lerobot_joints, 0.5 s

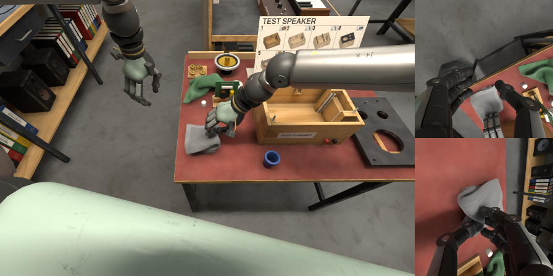R joints 100 18 -115 100 -37 14 76, 482 84 874, -9 50 -86, -15 85 51, 6, tips 0 -15 145, 23 2 146, 0 8 147, -23 -1 145. L joints 125 49 -125 107 -77 18 -57, 511 309 970, 0 1 -100, 94 -35 -1, 40, tips 0 30 145, 23 -28 146, 0 -28 146, -23 -28 147. Torso joints 691. Base. Camera 123 17 1403, 52 12 -85, 23 -97 0
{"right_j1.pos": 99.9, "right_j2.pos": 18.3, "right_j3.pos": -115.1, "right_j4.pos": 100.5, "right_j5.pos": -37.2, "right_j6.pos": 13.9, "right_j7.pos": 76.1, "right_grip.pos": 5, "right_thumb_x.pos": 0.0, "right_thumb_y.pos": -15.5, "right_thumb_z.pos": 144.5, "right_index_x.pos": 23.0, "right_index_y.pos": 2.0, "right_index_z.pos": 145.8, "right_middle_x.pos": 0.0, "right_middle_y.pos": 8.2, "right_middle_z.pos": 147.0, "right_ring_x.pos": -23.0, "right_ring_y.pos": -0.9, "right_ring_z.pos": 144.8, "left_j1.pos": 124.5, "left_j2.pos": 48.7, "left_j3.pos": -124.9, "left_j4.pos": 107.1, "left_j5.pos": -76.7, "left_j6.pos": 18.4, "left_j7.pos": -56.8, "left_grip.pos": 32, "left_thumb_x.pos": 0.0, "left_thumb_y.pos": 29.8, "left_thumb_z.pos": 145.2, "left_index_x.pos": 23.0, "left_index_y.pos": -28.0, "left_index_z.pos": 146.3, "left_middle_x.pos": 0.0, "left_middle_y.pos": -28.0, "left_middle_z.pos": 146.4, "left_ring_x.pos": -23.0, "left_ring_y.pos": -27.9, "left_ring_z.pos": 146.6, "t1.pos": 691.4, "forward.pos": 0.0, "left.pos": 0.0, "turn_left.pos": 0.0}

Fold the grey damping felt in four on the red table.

{"right_j1.pos": 98.3, "right_j2.pos": 20.8, "right_j3.pos": -118.5, "right_j4.pos": 100.2, "right_j5.pos": -34.7, "right_j6.pos": 13.5, "right_j7.pos": 72.4, "right_grip.pos": 0, "right_thumb_x.pos": 0.0, "right_thumb_y.pos": -9.0, "right_thumb_z.pos": 142.3, "right_index_x.pos": 23.0, "right_index_y.pos": 0.2, "right_index_z.pos": 145.0, "right_middle_x.pos": 0.0, "right_middle_y.pos": 2.6, "right_middle_z.pos": 144.9, "right_ring_x.pos": -23.0, "right_ring_y.pos": -0.6, "right_ring_z.pos": 145.0, "left_j1.pos": 124.5, "left_j2.pos": 48.7, "left_j3.pos": -124.9, "left_j4.pos": 107.1, "left_j5.pos": -76.7, "left_j6.pos": 18.3, "left_j7.pos": -56.8, "left_grip.pos": 32, "left_thumb_x.pos": 0.0, "left_thumb_y.pos": 30.1, "left_thumb_z.pos": 145.2, "left_index_x.pos": 23.0, "left_index_y.pos": -28.3, "left_index_z.pos": 146.1, "left_middle_x.pos": 0.0, "left_middle_y.pos": -27.6, "left_middle_z.pos": 146.3, "left_ring_x.pos": -23.0, "left_ring_y.pos": -28.2, "left_ring_z.pos": 146.5, "t1.pos": 691.6, "forward.pos": 0.0, "left.pos": 0.0, "turn_left.pos": 0.0}
